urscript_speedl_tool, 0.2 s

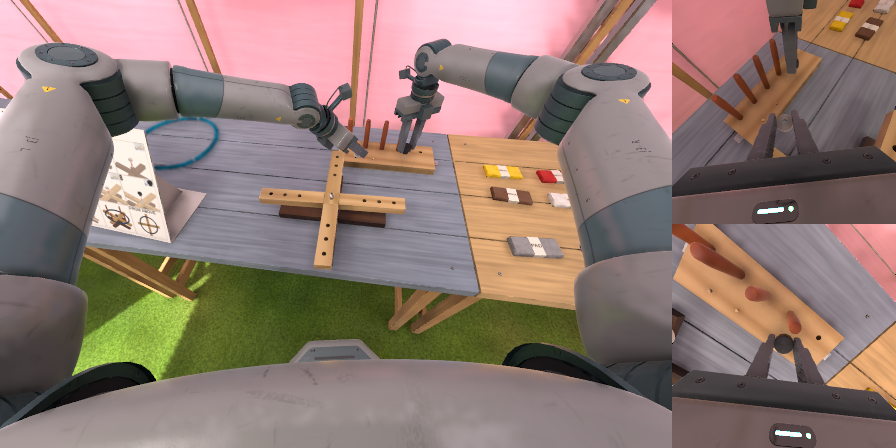R 238 508 655, 0 100 0, 93 0 38, 34. L 72 466 587, 55 74 39, 57 1 -82, 28. Base. Camera 585, 0 83 56, 100 0 0

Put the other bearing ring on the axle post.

speedl(in_tool([0.000, 0.000, 0.000, 0.00, 0.00, 0.00]), a=5) # right
rq_move(255) # right
speedl(in_tool([-0.117, 0.022, -0.212, 0.26, -0.01, -0.30]), a=5) # left
rq_move(218) # left
set_base([0.000, 0.000, 0.00])
